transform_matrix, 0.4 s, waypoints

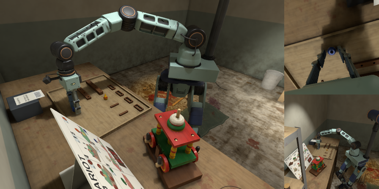R 377 -549 30, 1 0 -100, -64 -77 0, 50. Base. Camera 935 -157 535, -82 -9 -56, -14 99 4
matrix: 0.767 -0.642 0.012 0.377 -0.642 -0.767 -0.004 -0.549 0.011 -0.004 -1.000 0.030; gripper: 0.050
base: 0.000 0.000 0.000

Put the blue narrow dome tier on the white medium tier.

matrix: 0.767 -0.642 0.011 0.377 -0.642 -0.767 -0.004 -0.549 0.011 -0.004 -1.000 0.029; gripper: 0.022
